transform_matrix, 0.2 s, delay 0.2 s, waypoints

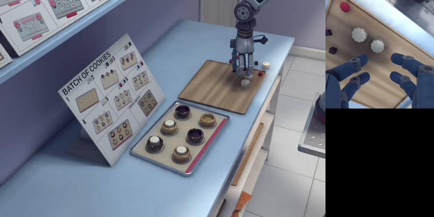R 680 -34 951, 0 1 -100, -57 82 0, 38, tips 18 -27 146, 18 27 146, -18 26 146, -18 -26 147. Camera 328 1240 1743, 39 -69 -60, -88 -46 -5
matrix: -0.825 -0.566 0.005 0.680 -0.566 0.825 0.009 -0.034 -0.009 0.005 -1.000 0.951; gripper: 0.038; thumb: 0.018 -0.027 0.146; index: 0.018 0.027 0.146; middle: -0.018 0.026 0.146; ring: -0.018 -0.026 0.147

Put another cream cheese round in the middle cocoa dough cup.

matrix: -0.825 -0.566 0.008 0.676 -0.566 0.825 0.000 -0.041 -0.006 -0.004 -1.000 0.940; thumb: 0.018 -0.027 0.147; index: 0.018 0.027 0.147
